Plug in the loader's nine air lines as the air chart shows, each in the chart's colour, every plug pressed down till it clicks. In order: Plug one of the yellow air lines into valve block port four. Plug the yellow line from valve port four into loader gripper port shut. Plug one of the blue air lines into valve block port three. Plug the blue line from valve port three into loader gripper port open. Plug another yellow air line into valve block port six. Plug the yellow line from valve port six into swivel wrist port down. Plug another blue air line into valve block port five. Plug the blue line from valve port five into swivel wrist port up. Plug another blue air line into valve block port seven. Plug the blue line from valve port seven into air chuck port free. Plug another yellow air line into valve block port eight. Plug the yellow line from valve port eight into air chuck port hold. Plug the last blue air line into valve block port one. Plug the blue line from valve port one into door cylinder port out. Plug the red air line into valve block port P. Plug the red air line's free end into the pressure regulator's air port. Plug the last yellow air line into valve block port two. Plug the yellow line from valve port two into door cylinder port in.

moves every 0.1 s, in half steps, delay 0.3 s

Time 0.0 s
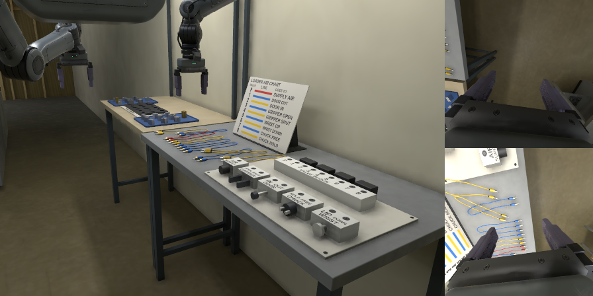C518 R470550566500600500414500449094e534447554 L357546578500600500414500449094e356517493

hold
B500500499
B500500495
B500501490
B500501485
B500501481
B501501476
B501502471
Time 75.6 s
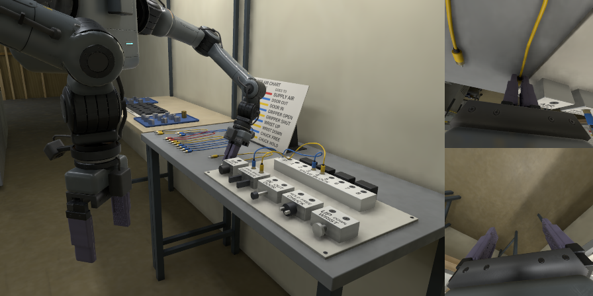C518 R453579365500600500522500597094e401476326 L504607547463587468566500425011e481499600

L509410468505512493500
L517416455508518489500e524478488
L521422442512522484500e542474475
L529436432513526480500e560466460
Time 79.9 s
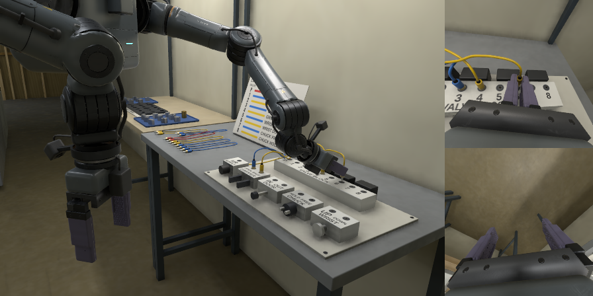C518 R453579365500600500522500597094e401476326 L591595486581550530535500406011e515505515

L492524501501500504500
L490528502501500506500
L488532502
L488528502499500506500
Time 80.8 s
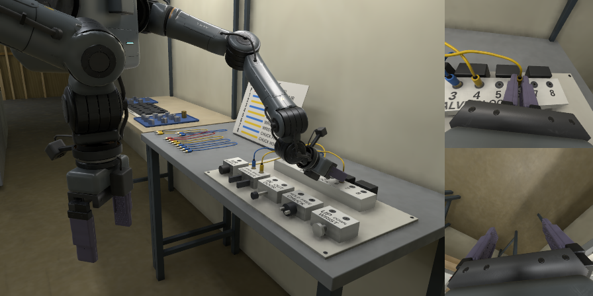C518 R454579365500600500522500597094e401476326 L591599485582549530535500406011e513508514

hold
hold
hold
hold
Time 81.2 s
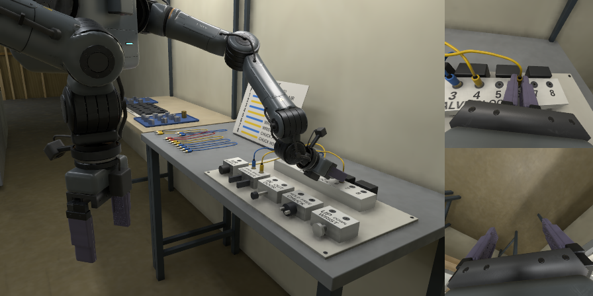C518 R453579365500600500522500597094e401476326 L591599485582549530535500406016e513508514

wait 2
L478486491
L455472487498500502500
L449458496495502509500
L451446512495504517500
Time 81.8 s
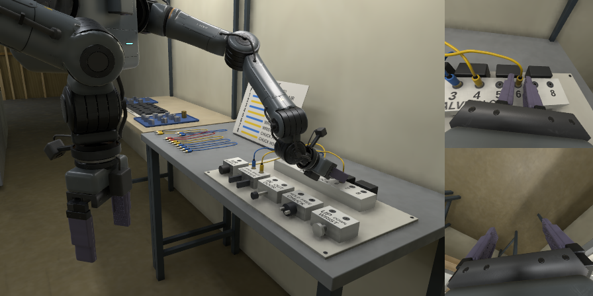C518 R453579365500600500522500597094e401476326 L591599486582549531535500406022e514507514

L457434531492506526500
L461432545491506530500
L471444557491508534500
L480462564492510536500
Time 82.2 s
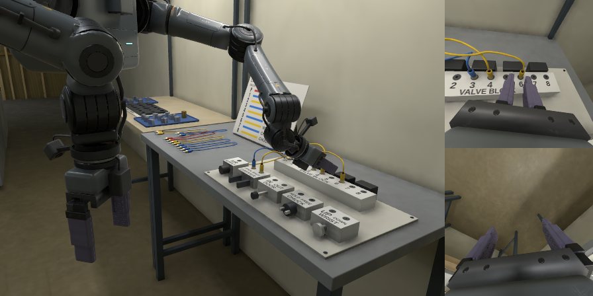C518 R453579365500600500523500597094e400477326 L579589486578557526532500405022e518497528

L489478571491510534500
L494488574491510534500
L492492572492512536500
L485492569491514534500
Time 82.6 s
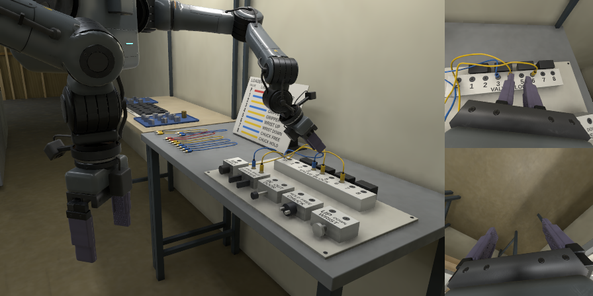C518 R453579365500600500522500597094e400477326 L574578498562576517526501403022e517484552

L474494565493516534500
L463498561495516533500
L456498554497516531500
L450500553499518531500
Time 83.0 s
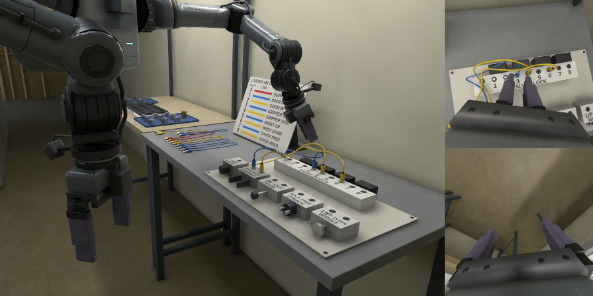C518 R453579365500600500522500597094e400477326 L571576514542590507516500401022e510480570

L443502550499520533500
L437506547501520530500
L432508544501522530500
L428510542503522530500
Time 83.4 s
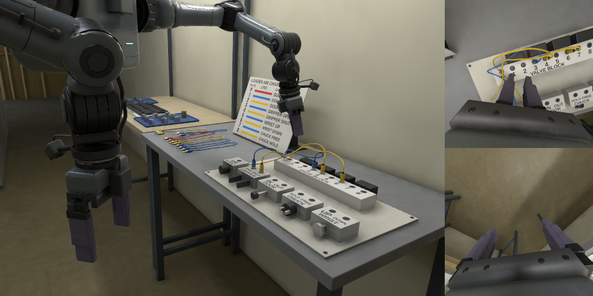C518 R453579365500600500522500597094e400476326 L560576526520598501503500400022e504479579

L428514540505524528500e488498516
L425522537504524526500e491498510
L423528537506524525500
L425532535508526523500
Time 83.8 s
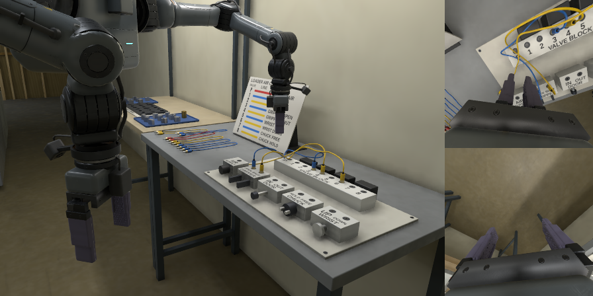C518 R453579365500600500522500597094e400477326 L545578536498600500486500401022e500478584

L429542534508526523500
L432552533507526521500
L442562530507522517500
L453566524506518513500
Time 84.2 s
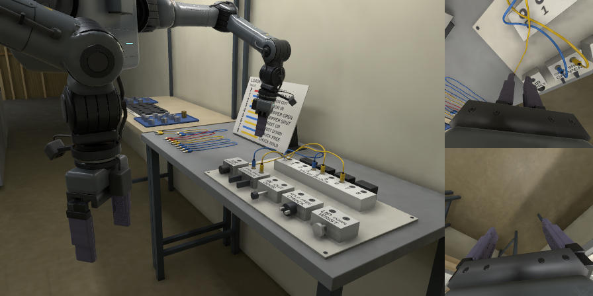C518 R453579365500600500522500597094e401476326 L529584543481598507467500406022e500481585

L467560520506516509500
L476548514505512505500
L485528509
L496508503500502500500
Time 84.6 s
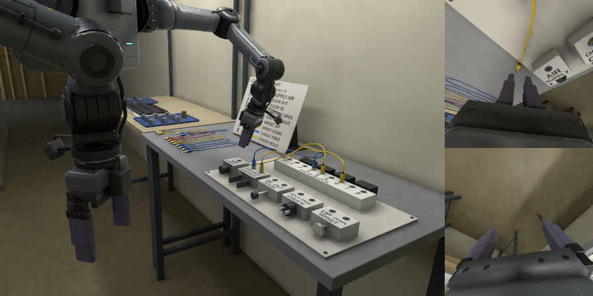C518 R453579365500600500522500597094e401476326 L516598549470594516452500412022e502487582

hold
hold
L500500498
hold
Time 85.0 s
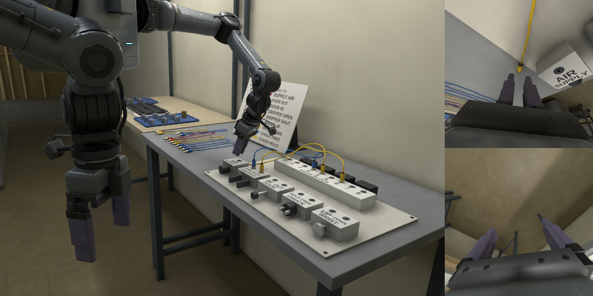C518 R453579365500600500522500597094e401476326 L514603551470593519448500414022e502489582

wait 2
L498512500495498493500
L498524500489498484500
L496530503489498480500e462514543
L498530500489498480500
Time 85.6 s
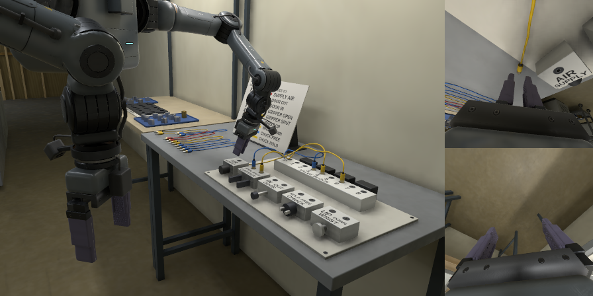C518 R453579365500600500523500597094e401476326 L514603551470594518448500414022e501489583

L498532500492498487500
L500532502
L502520500
hold
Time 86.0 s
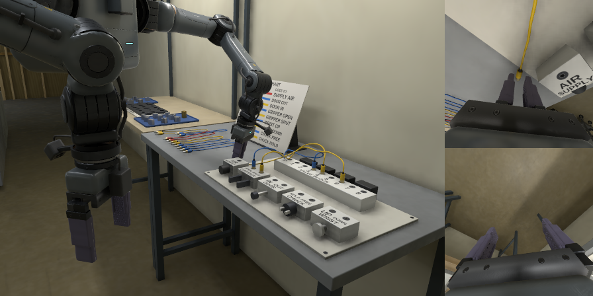C518 R453579365500600500522500597094e401476326 L513609551484598510450500413022e495492590

L500502500
L500502500500500498478
hold
hold
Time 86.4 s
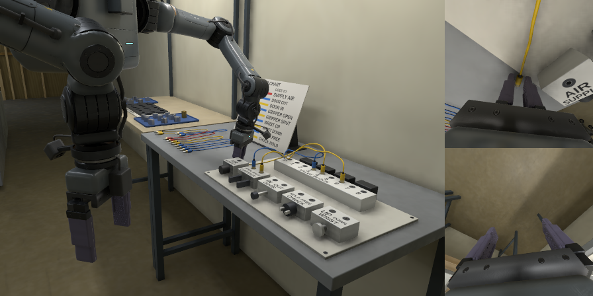C518 R453579365500600500522500597094e401476326 L514613551484598509450500413022e495493589

hold
hold
hold
hold
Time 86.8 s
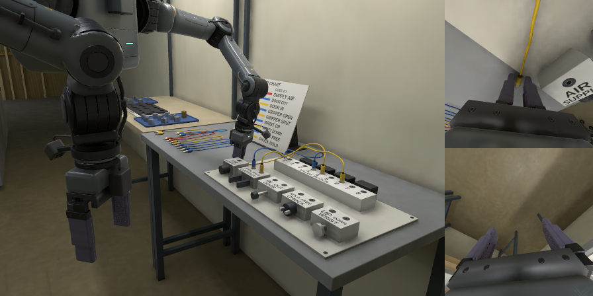C518 R453579365500600500522500597094e401476326 L513613551485598508450500413012e495493589

hold
L503472495500500498500
L506440489497500496500
L512418486497502494500
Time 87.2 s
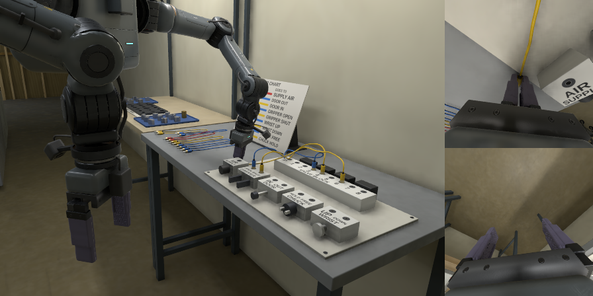C518 R453579365500600500522500597094e401476326 L514613551485599509450500413011e495493590

L512410484497502494500
L515408477495502493500
L519412468492502491500
L529420453490502486500
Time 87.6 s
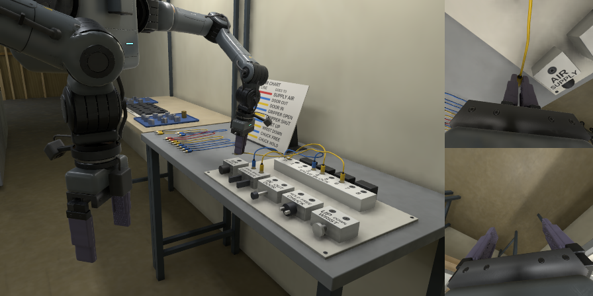C518 R453579365500600500522500597094e400476326 L516596548490599507449500414011e490487595

L538428437487504480500e500476502
L546444424484504474500e507478491
L554458410481504471500
L555470404481504469500
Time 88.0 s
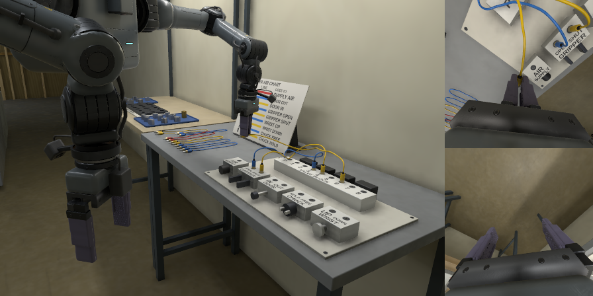C518 R453579365500600500522500597094e401476326 L522579538501600499447500415011e488481597

L557478400481502469500
L556488398479502471500
L555496400479500471500
L553502400481498471500
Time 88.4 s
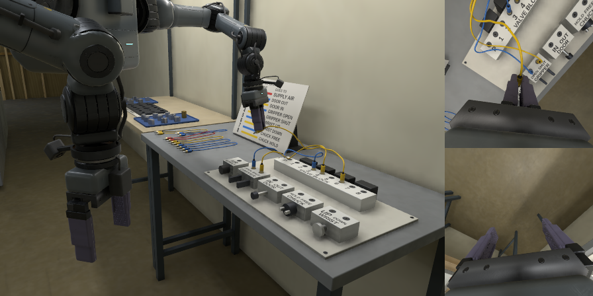C518 R453579365500600500522500597094e400477326 L534571517523596485445501416011e493480592

L550506399481498473500e539522451
L550510397481496473500e542524445
L548512399483496472500
L544516400484494474500
